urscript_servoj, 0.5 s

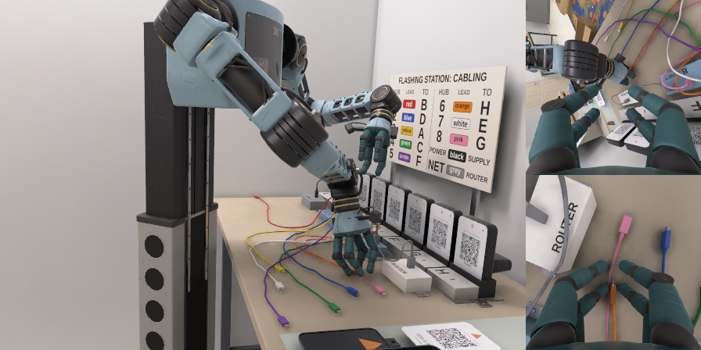R joints 48 -1 -104 78 32 -83 -145, 353 42 22, 29 -17 -94, -51 -86 0, 14, tips 19 -15 131, 19 15 131, -19 14 131, -19 -15 131. L joints -16 49 6 127 91 -83 -64, 333 189 244, 0 -71 -71, 1 71 -71, 38, tips 18 27 131, 19 -27 131, -19 -28 131, -19 27 131. Torso joints 841. Base. Camera 538 -928 407, -40 90 -18, 91 41 3
servoj([0.8392, -0.0164, -1.8207, 1.3564, 0.5653, -1.4468, -2.5285]) # right
rq_move(224) # right
set_thumb([0.019, -0.015, 0.131]) # right
set_index([0.019, 0.015, 0.131]) # right
set_middle([-0.019, 0.014, 0.131]) # right
set_ring([-0.019, -0.015, 0.131]) # right
servoj([-0.2818, 0.8577, 0.1117, 2.2144, 1.5920, -1.4495, -1.1228]) # left
rq_move(168) # left
set_thumb([0.018, 0.027, 0.131]) # left
set_index([0.019, -0.027, 0.131]) # left
set_middle([-0.019, -0.028, 0.131]) # left
set_ring([-0.019, 0.027, 0.131]) # left
set_torso([0.841])
set_base([0.000, 0.000, 0.0000])

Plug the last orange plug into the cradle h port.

servoj([0.8386, -0.0164, -1.8211, 1.3553, 0.5648, -1.4457, -2.5285]) # right
rq_move(222) # right
set_thumb([0.019, -0.016, 0.131]) # right
set_middle([-0.019, -0.001, 0.124]) # right
set_ring([-0.019, 0.000, 0.124]) # right
set_base([0.000, 0.000, -0.0004])
